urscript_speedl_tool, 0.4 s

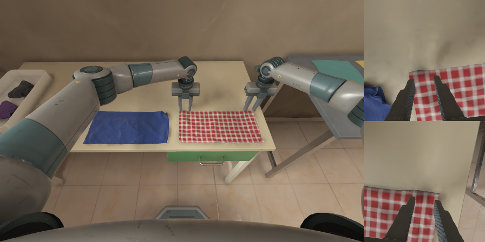R 364 661 541, 0 100 -1, 100 0 0, 36. L 17 661 541, 0 100 0, 100 0 -1, 37. Base. Head 0 55. Camera 1501, 0 82 57, 100 0 0

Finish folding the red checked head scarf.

speedl(in_tool([0.000, 0.000, 0.036, 0.00, 0.00, 0.00]), a=5) # right
rq_move(183) # right
speedl(in_tool([0.002, 0.000, 0.035, 0.00, -0.01, -0.01]), a=5) # left
rq_move(183) # left
set_base([0.000, 0.000, 0.000])
set_head([0.00, 0.00])
